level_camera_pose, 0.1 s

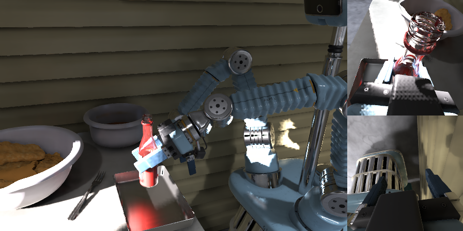R 69 642 1045, 20 98 7, -34 1 94, 94. L -76 350 593, -84 50 -19, -22 0 98, 49. Camera 1206, 1 37 93, 100 -1 0
R517660511520598507466501594094 L481587398416550481478500598049

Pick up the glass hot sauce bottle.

L481584399415550481478500598039
